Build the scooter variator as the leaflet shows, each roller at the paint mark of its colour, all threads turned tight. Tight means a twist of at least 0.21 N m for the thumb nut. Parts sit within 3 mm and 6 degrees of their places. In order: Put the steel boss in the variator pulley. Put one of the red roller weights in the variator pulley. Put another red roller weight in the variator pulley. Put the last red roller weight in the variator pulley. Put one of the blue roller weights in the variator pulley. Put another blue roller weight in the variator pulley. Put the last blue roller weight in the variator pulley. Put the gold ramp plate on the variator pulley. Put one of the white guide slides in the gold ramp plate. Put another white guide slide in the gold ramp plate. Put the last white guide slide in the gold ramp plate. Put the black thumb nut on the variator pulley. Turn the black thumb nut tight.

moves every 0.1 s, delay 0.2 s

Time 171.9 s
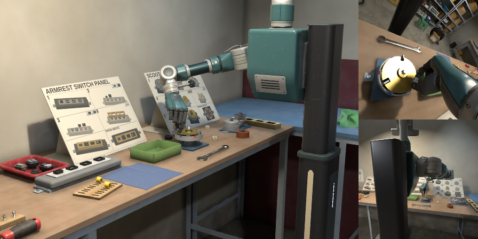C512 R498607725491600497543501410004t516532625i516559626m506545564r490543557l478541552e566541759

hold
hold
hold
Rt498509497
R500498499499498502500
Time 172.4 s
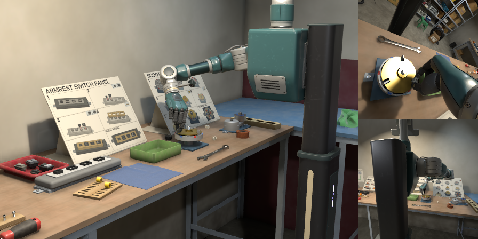C512 R498606725491600497543501410004t516532625i516559626m506545564r490543557l478541552e566541759

R500498500498497503500
R500500500
R500503499499499502500
R500504498
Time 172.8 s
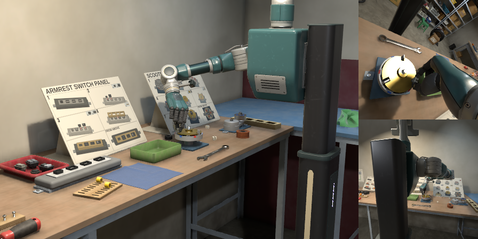C512 R498606725488599495545500411004t515533624i516559626m506545564r490543557l478541552e567542760

R500504498
R499503498
hold
R500499498
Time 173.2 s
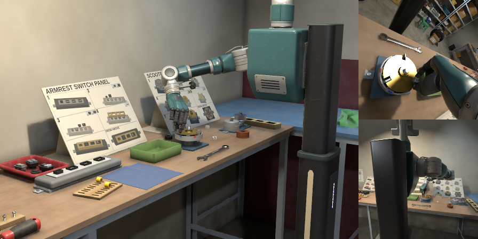C512 R498607725487599494546501411004t515533624i516559626m506545564r490543557l478541552e568542760

hold
hold
R500500498
hold
